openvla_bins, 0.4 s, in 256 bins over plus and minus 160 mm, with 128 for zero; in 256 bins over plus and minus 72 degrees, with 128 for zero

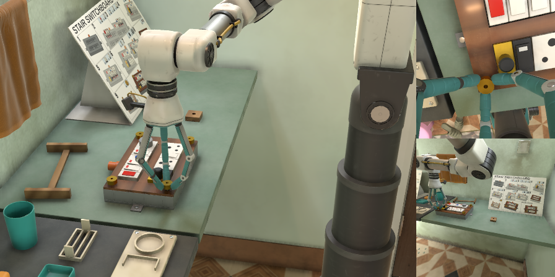R -87 94 1300, 2 90 43, 81 -26 52, 17, tips 0 -14 199, 13 8 199, -13 7 199. Base. Camera 779, -1 -87 -49

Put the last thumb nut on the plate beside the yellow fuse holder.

128 128 129 128 128 128 3 128 128 128 128 127 128 128 128 128 128 128 128
